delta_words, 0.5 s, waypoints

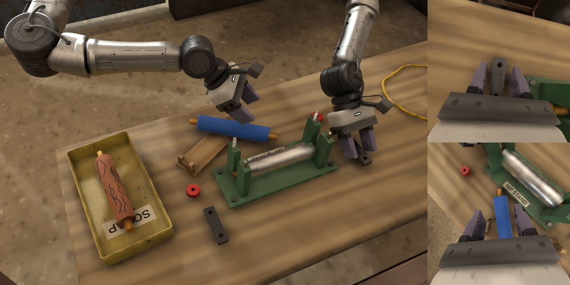R 81 624 602, 66 74 -14, -25 3 -97, 56. L 351 703 541, 29 66 -70, -92 0 -38, 44. Base. Camera 738, 0 78 62, 100 0 0

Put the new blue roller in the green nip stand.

R right 20 down 65 near 5 tipaway 5 ccw 1 tipleft 3 L right 0 tipaway 0 B500500500
